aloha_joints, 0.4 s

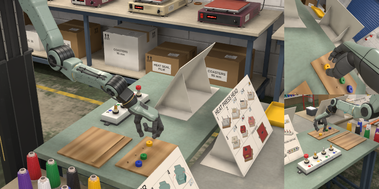R joints 7 27 63 24 -61 -42, 729 15 66, -1 0 -100, 87 50 0, 34, tips 19 30 149, 31 82 150, 8 83 150, -13 48 80. Torso joints 836. Base. Camera 1587 -1248 988, -52 74 -43, 82 57 -2
[0.115, 0.464, 1.107, 0.422, -1.071, -0.740, 0.30, 0.019, 0.030, 0.149, 0.031, 0.082, 0.150, 0.008, 0.083, 0.150, -0.013, 0.048, 0.080, 0.836, 0.000, 0.000, 0.000]

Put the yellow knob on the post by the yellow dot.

[0.124, 0.482, 1.029, 0.441, -1.016, -0.786, 0.30, 0.019, 0.029, 0.149, 0.031, 0.082, 0.150, 0.008, 0.084, 0.150, -0.013, 0.048, 0.079, 0.836, 0.000, 0.000, 0.000]
